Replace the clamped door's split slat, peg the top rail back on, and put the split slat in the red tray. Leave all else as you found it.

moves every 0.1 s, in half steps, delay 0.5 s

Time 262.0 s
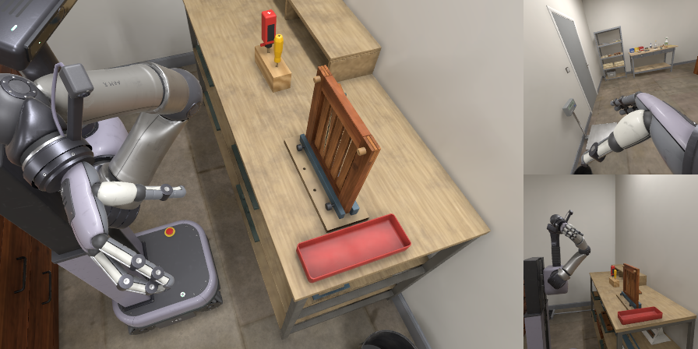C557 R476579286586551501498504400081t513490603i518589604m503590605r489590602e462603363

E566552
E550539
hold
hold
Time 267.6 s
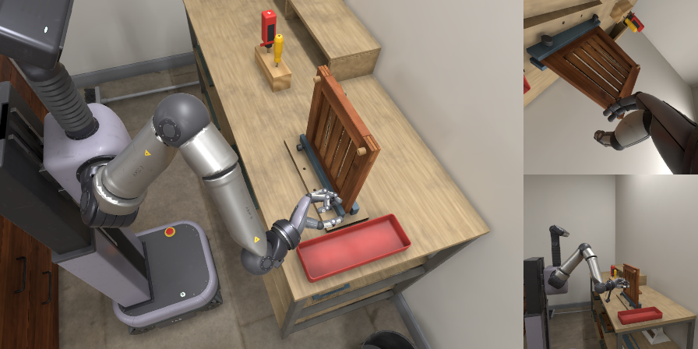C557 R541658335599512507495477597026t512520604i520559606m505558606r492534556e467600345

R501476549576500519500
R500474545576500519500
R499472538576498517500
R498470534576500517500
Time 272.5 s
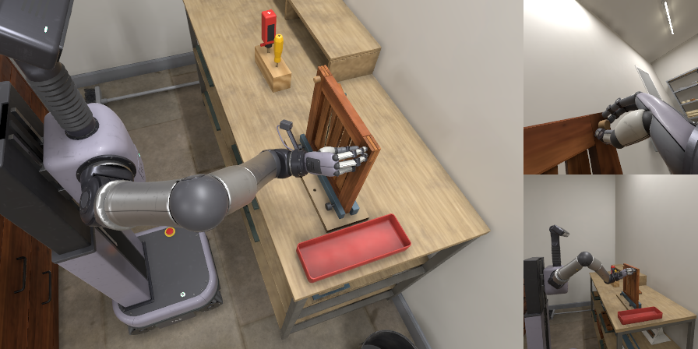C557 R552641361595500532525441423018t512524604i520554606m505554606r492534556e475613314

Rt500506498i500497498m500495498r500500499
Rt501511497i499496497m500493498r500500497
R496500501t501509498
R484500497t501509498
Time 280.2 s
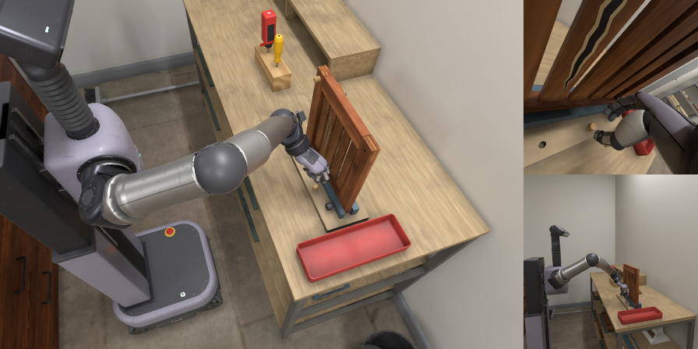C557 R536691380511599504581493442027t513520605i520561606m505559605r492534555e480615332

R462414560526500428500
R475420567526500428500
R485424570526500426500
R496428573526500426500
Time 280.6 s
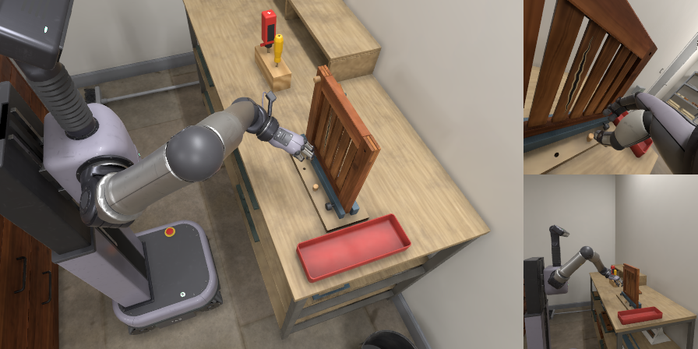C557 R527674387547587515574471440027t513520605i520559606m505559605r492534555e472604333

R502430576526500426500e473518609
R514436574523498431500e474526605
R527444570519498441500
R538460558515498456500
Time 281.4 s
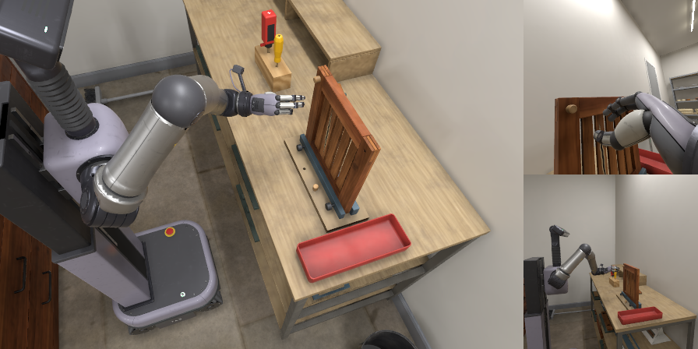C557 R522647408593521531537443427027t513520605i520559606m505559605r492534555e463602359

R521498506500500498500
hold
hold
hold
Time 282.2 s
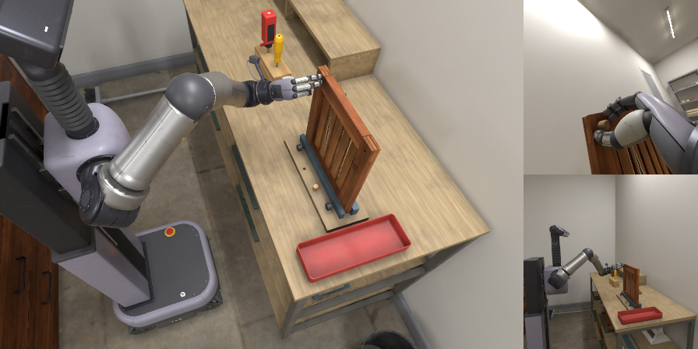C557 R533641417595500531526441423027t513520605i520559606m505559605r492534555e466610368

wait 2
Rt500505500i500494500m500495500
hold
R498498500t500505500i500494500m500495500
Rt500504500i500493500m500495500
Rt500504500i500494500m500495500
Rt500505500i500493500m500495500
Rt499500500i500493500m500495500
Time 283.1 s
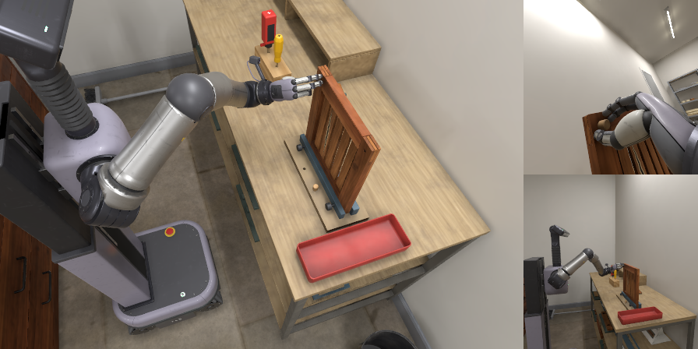C557 R533641417595500532526441423022t513522605i520556606m505557605r492534555e466610369

Rt500504499i499497499m500499499
Rt501509497i498496498m500497498r500500499
Rt502514495i498496497m500496497r500500497
R490500498t501510497i499496498m500497498
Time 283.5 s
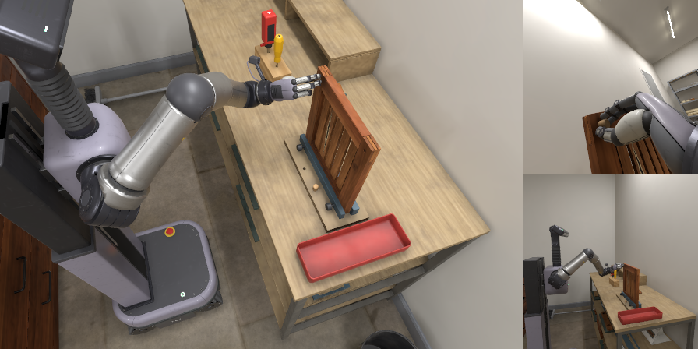C557 R533641417595500532526441423011t513526605i520549606m505551606r492534555e466610368

R477500492t501508498
R464498487r500500498
R456498484r500500498
R445502479499500506500
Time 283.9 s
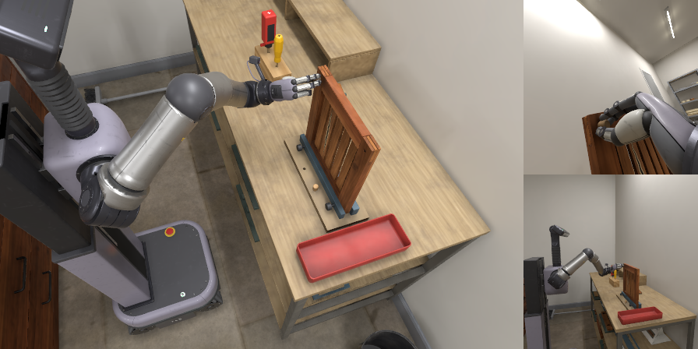C557 R533641417595500532525441423009t513527605i520547606m505550605r492534555e466610368

R434510473495500513500r500500498
R435524469490500529500e475460473
R449542466483500546500e474458466
R468554467478500561500t500509497i498494498m500496499r500501498e484462454
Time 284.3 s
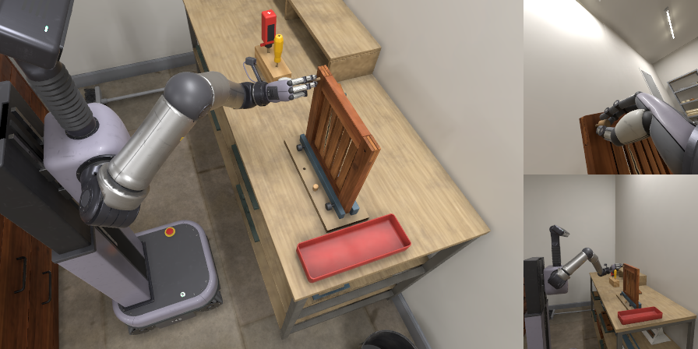C557 R530641416595500532526441423009t513528604i521548606m505550605r492534552e465609368

R482564468477500569500t501510497m500495499e501472443
R492568470476500573500t501511497m500495498
R499572473476500573500r500501499
R508576477474500574500
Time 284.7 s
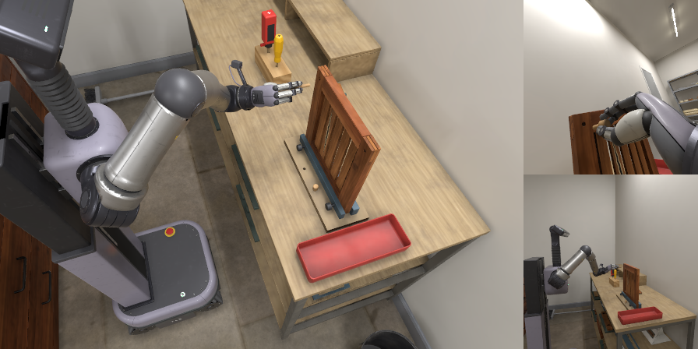C557 R521644412594510532531442425009t513528604i521548606m505550605r492534549e462604365

R516578481474498574500r500501499
R527582485476498575500
R537586489476498575500
R547590491476500575500
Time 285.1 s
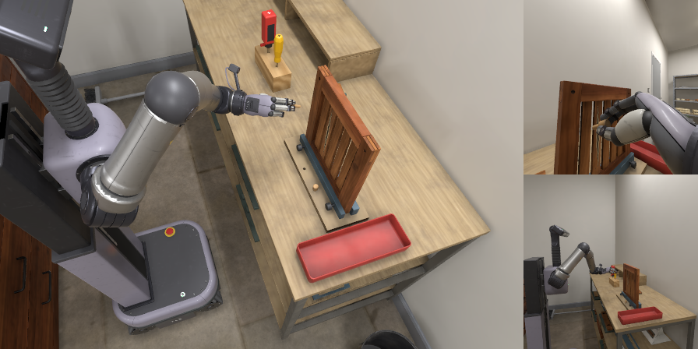C557 R518655407584547528552448432008t513528604i520547606m505550605r492535548e461599357

R554594494476500573500
R558598493476498571500
R561600491477498569500
R551590487481498557500
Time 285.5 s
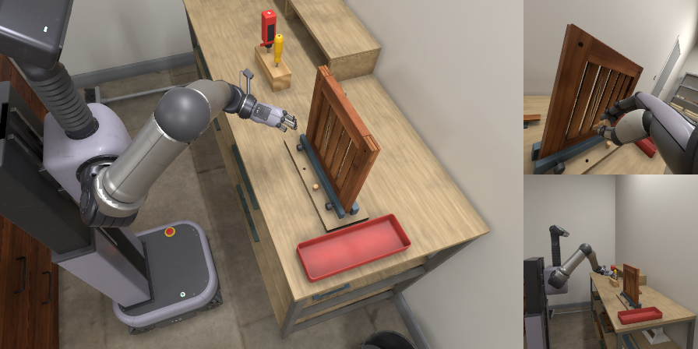C557 R520669403558579519570464438008t513528604i520548606m506550605r492536547e467601349

R536574482487498538500
R520556479
R511542476497500507500
R506528481
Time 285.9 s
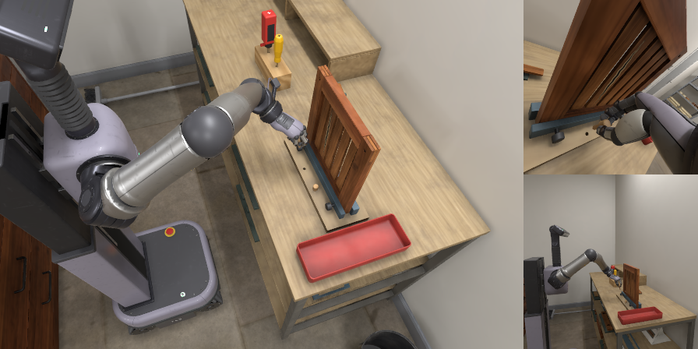C557 R527685402522597507580487441008t513528604i520548606m506550605r492536547e476610348

R502516488
hold
hold
hold
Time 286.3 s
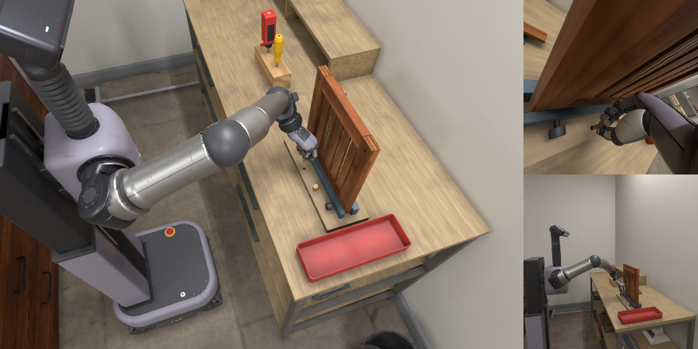C557 R532697399500600500582500442008t513528604i520548606m506550605r492536547e482621350

hold
R500502500
R500506498
R501512496
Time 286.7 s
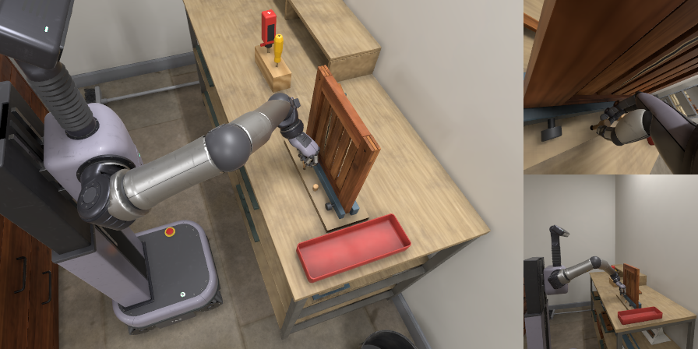C557 R533700397500600500581500442008t513528604i520548606m506550605r492536547e483623349

R501512494
R501512496
R498508500
R498506502
hold
Rt500510497
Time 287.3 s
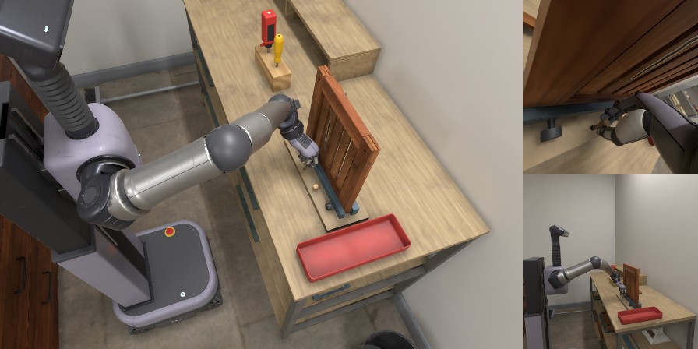C557 R533701396500600500581500442008t513528604i520548606m506550605r492536547e483624349

hold
hold
R498510502
R498518502
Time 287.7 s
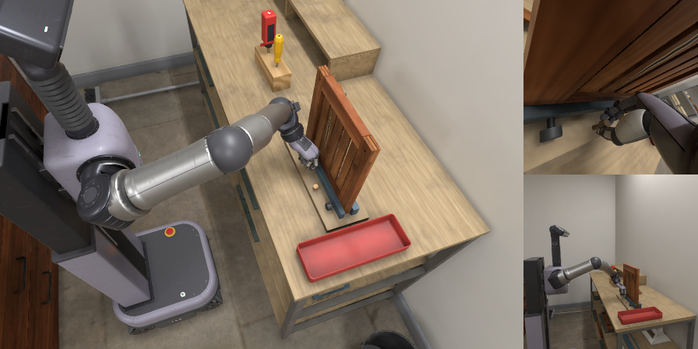C557 R534703396500600500581500442008t513528604i520548606m506550605r492536547e484624349

R498518502
hold
hold
hold
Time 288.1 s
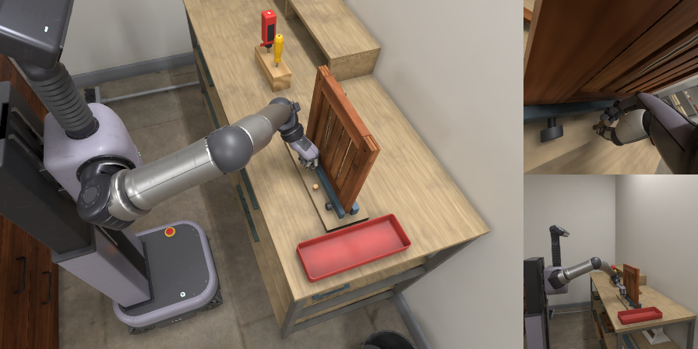C557 R534703396500600500581500442008t513528604i520548606m506550605r492536547e484624349

Rt500508497i499496498m499496498
Rt500503499i500498499m500499499
Rt500499500i500501500m500501500
Rt500498500i500502500m501502500
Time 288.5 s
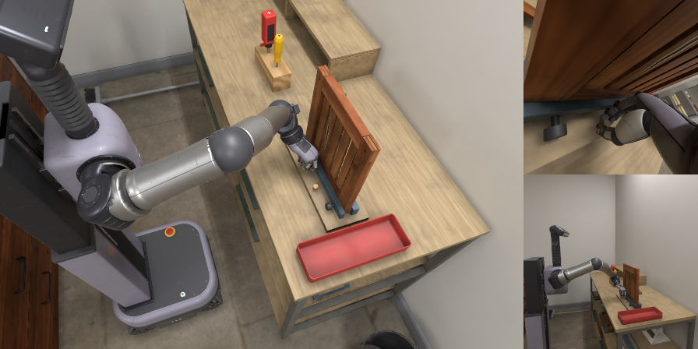C557 R533705396500600500581500442008t513528604i520547606m506550605r492536547e484626350

Rt500497500i500504500m500503500
Rt500496500i500504500m500504500
R498498500t500489500i500513500m500511500r500499504
Rt500492500m500509500r500498505
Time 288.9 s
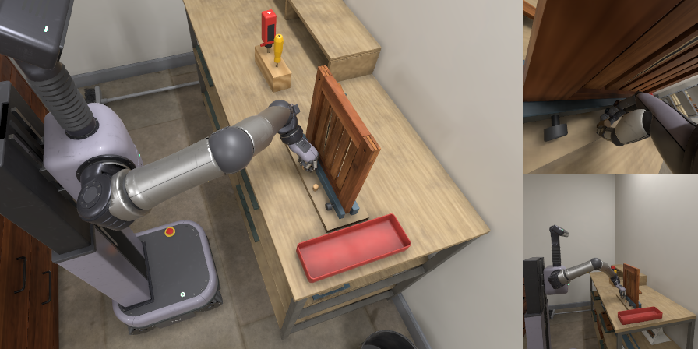C557 R533705396500600500581500442009t513527604i520548605m505550605r492536547e484626350

Ri500511500r500498506
Ri500509500r500499505
Ri500509500
Ri501509500r500500502
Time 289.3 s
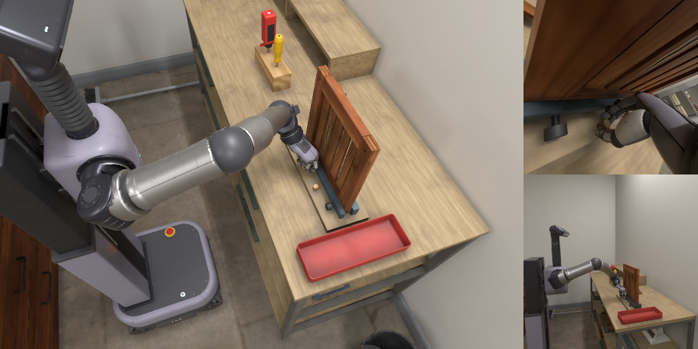C557 R533706396500600500581500442015t513524604i520551606m505553605r492536547e484626350

R504494501
R504472501i502508500r500500501
R502442498500498498500
R495410495501490494500i503507500
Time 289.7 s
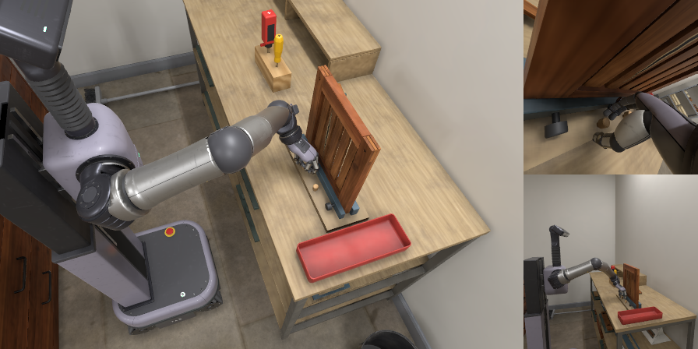C557 R533706396500600500581500442031t513517604i519559605m505562605r492534553e484626350

R484388487502480490500i502503500
R474368479501466482500i500497500
R466356473503454474500i499495500
R465350471501446472500i499495500
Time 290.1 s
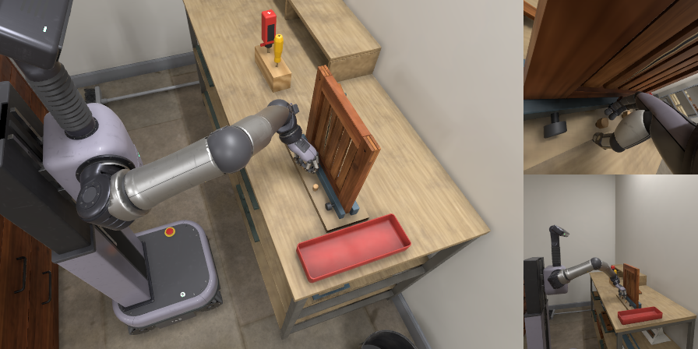C557 R533704396500600500581500442034t513516604i519563605m505562605r492534555e484625350

R467346469501442472500
R479344472499440475500
R490344476497438481500
R510344481494438491500
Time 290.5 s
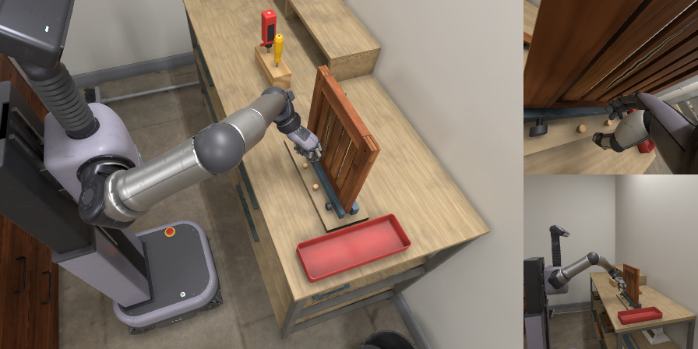C557 R531686394506600501588495452036t513516604i521566605m505562605r492534556e480615343

R525346486490440498500
R544350492487442504500
R559360499484446509500
R579394511484456519500
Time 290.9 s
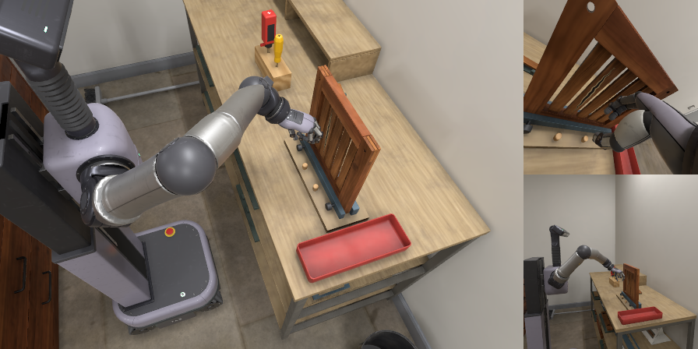C557 R528662389520598506597482481034t513516604i520563605m505562605r492534556e470603325

R592434522485468526500
R585482526487482526500
R568516525492490523500
R542536516
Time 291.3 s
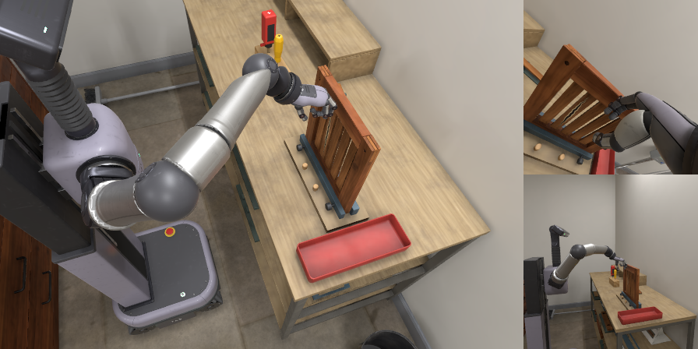C557 R532638387518598507597481514034t513516604i520563605m505562605r492534556e465602313

R519542508
R506544503
R500542500
R498530502
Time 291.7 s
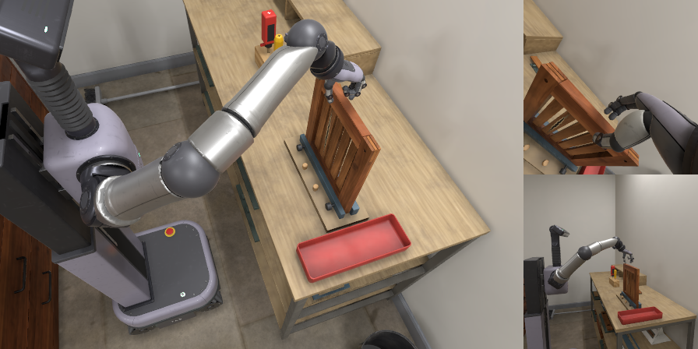C557 R545628390504600501595496531034t513516604i520563605m505562605r492534556e472605325

R498516502
hold
hold
hold
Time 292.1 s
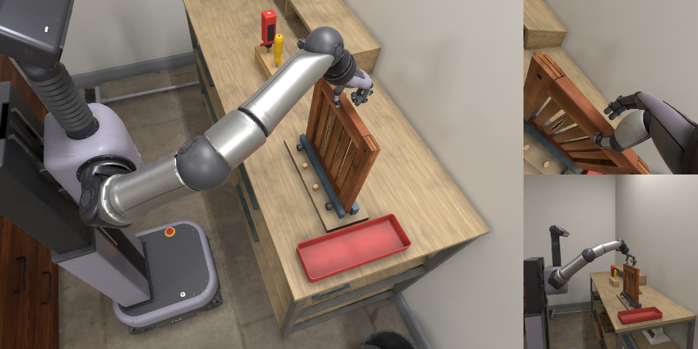C557 R549635391500600500595500532034t513516604i520563605m505562605r492534556e476609330

hold
hold
hold
hold
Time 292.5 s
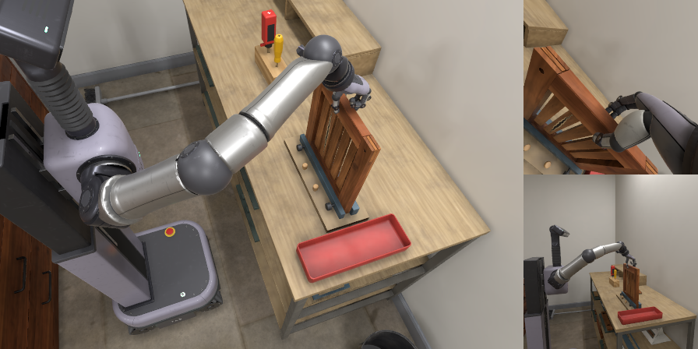C557 R549638391500600501595500532034t513516604i520563605m505562605r492534556e477610329

R497496504
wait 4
Rt500504500i500497500m500496500
Ri500496500
Rt500504500m500496500
Rt500504500i500496500m500496500
Rt500504500m500496500
Rt500504500i500496500m500496500
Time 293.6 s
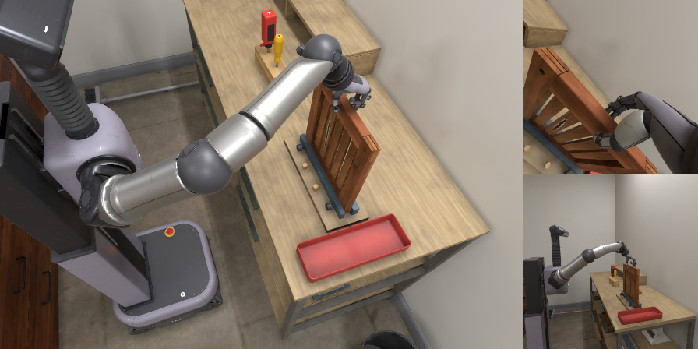C557 R549638391500600501595500532034t513516604i520563605m505562605r492534556e477610329

Rt500504500i500497500m500496500
Rt500499500i500496500m500501500
Rm500501500
Rt500506499i499500500m500498499
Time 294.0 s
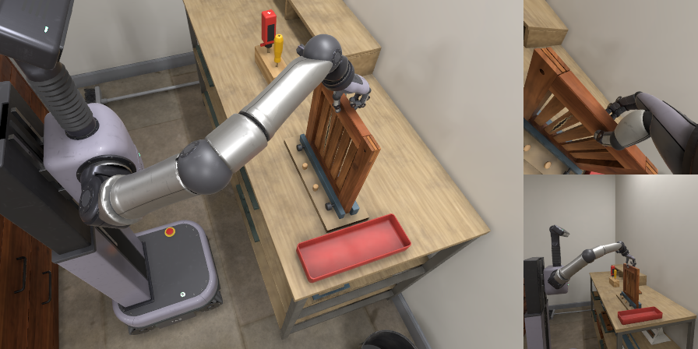C557 R549638391500600501595500532025t513520604i520558605m505558605r492534556e477610329

Rt501514497i499497499m500494498r500500498
Rt501519495i499494498m499491497
Ri499492498r500500497
R498490502i499491498m499491497
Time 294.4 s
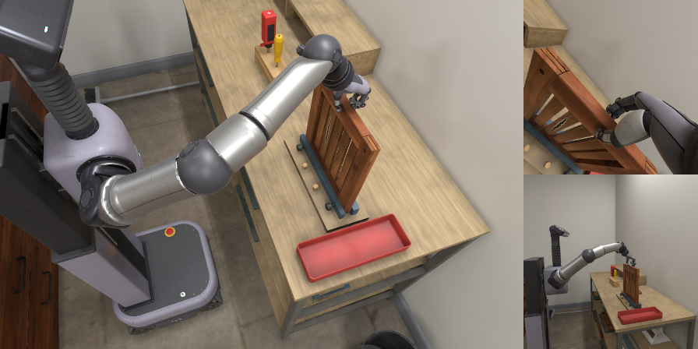C557 R549638391500600501595500532021t513522605i520554605m505555605r492534556e477610329

R498478500r500500498
R498456502t502517494r500500498
R496438501r500500498
R496426501
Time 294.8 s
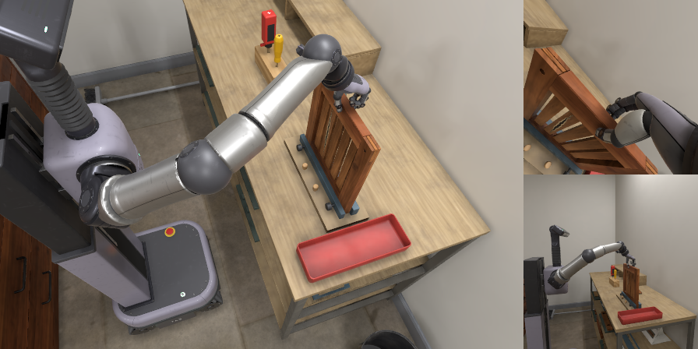C557 R549638391500600501595500532017t513524605i520554605m505554605r492534554e477610329

R496426501r500500498
R498444502
hold
Rt501517495r500501498
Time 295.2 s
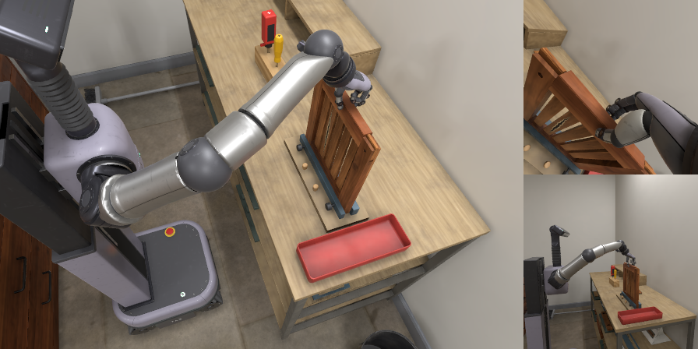C557 R549635391500600501595500532017t513524605i520554605m505554605r492534551e476609330

hold
hold
hold
R473496493502500490500r500501499
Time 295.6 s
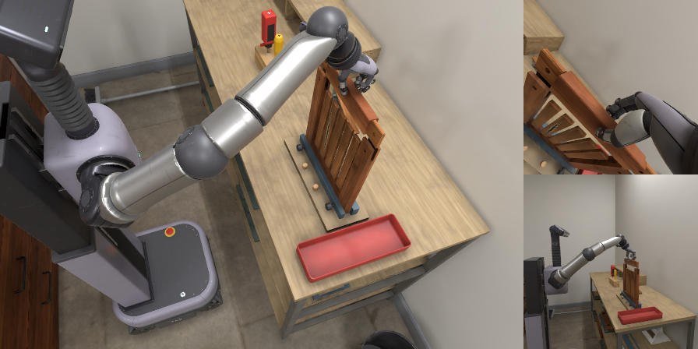C557 R549624391500600501595500532017t513524604i520554605m505554605r492534549e475608335

R446496484504500478500
R418502472508500467500
R395512466511498461500
R387534464513498462500
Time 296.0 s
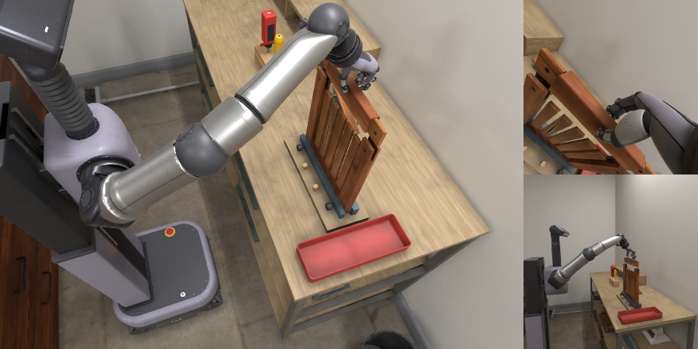C557 R549624391500600501595500532017t513524605i520554605m505554605r492535547e475608336

R386564468512498468500
R399596475508498479500
R424622483503498494500
R449640490498498510500
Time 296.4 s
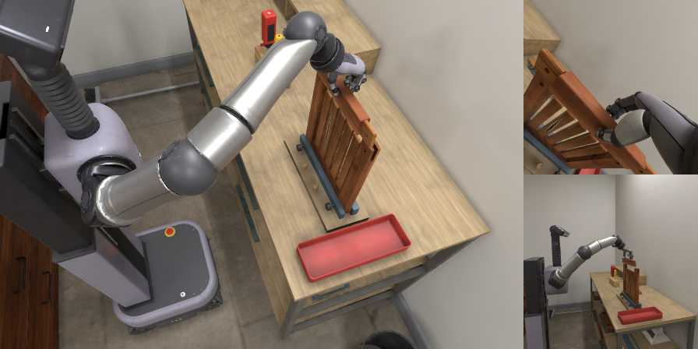C557 R542623388512599503594488531017t513524605i520554605m505554605r492536547e471604325

R467652494494498519500
R474656495491498525500
R478658496491500525500
R480656496491500525500
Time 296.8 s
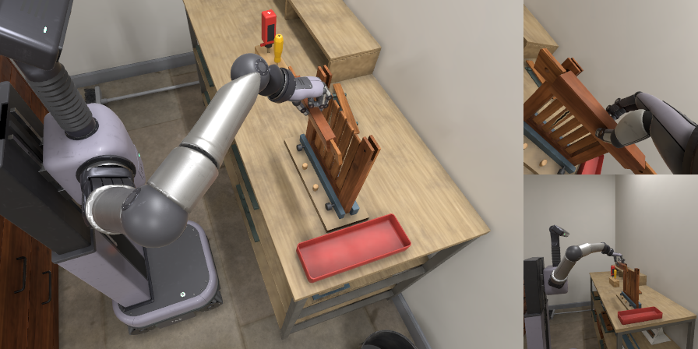C557 R526634383529595508590470531017t512524605i520554605m505554605r492536547e462604304

R480656496491500525500
R482648497492500523500
R484636497494500519500
R488622498e541542522
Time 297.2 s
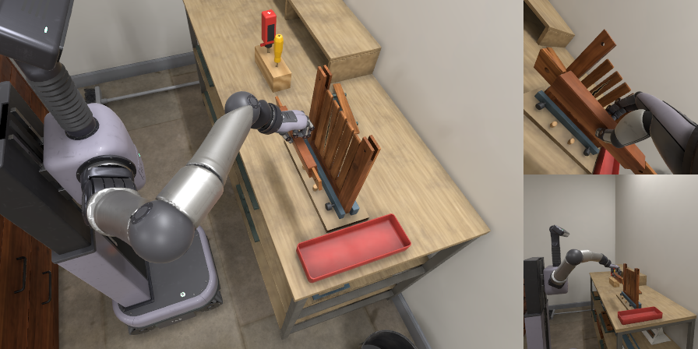C557 R521658382520598506592479532017t512524605i520554605m505554605r492536547e464609300

R492606498e537544517
R496590499e533542517
R498572502e526534515
R498554502e520528512
